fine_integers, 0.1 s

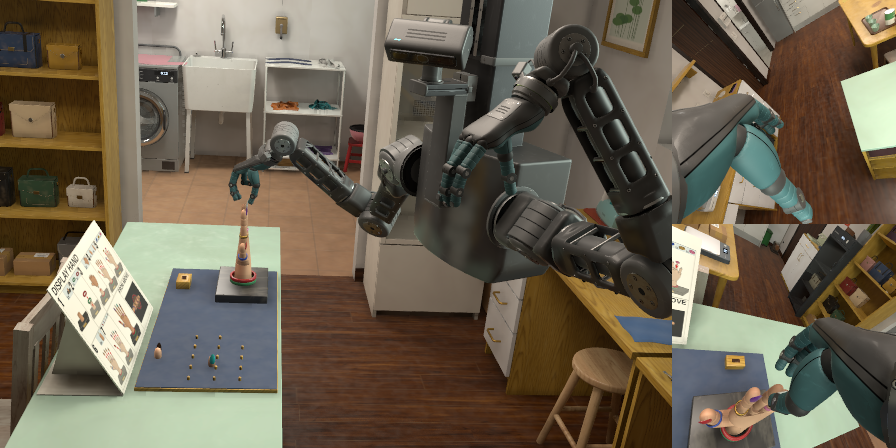R 307 -644 309, 5 -3 -100, 56 -82 5, 31, tips 15 24 124, 24 69 126, 6 70 126, -10 40 66. L 338 408 672, 0 0 -100, -100 0 0, 96, tips 15 12 123, 21 -106 124, 4 -106 125, -13 -107 122. Base. Camera 980 1189 980, -44 -83 -35, -89 45 7
30654,-64353,30863,29580,9144,517,3116,1508,2363,12446,2380,6945,12569,593,7013,12579,-986,4037,6574,33753,40790,67207,-22201,22223,13,9600,1502,1199,12308,2111,-10566,12423,400,-10620,12530,-1255,-10688,12155,0,0,0

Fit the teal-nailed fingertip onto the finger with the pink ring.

33164,-60736,32295,29360,9931,393,3151,1520,2371,12447,2376,6869,12585,589,7055,12578,-987,4041,6560,33789,40798,67198,-22201,22222,10,9600,1500,1195,12309,2112,-10563,12425,400,-10617,12531,-1257,-10688,12155,-6,-10,-1
